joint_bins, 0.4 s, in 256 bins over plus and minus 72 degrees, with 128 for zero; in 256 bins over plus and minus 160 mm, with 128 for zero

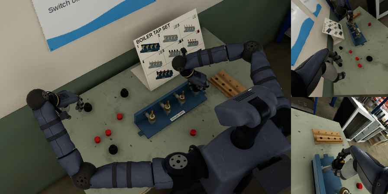R joints 104 16 -113 87 -73 109 8, 492 -134 909, 5 -2 -100, -50 -86 -1, 35, tips 15 21 124, 24 71 125, 6 71 125, -10 43 56, -22 42 51. L joints 75 68 -32 71 104 -110 -53, 480 482 1093, 1 0 -100, -44 90 0, 35, tips 15 -22 124, 24 -72 125, 6 -72 126, -10 -40 66, -21 -39 59. Torso joints 622. Base. Camera -253 512 2139, 53 -25 -81, -43 -90 0

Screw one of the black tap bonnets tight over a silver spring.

122 134 131 108 159 122 186 53 128 128 128 128 128 128 128 128 128 128 128 128 128 128 128 128 128 128 128 128 128 128 92 128 128 128 128 128 128 128 128 128 128 128 128 128 128 128 128 128 128 128
